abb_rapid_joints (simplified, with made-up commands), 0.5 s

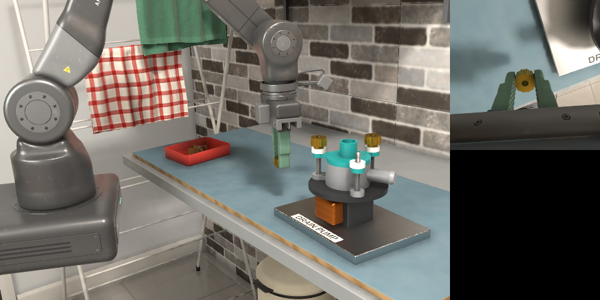R joints -2 36 99 0 45 0, 494 -49 100, 1 0 -100, 4 -100 0, 24. Torso joints 433. Camera 257 -953 408, 13 95 -29, 99 -16 -6
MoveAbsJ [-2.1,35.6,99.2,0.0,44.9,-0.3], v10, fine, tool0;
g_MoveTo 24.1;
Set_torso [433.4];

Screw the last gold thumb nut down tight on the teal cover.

MoveAbsJ [4.1,31.2,89.2,-0.2,59.4,-26.5], v200, fine, tool0;
g_MoveTo 0.3;
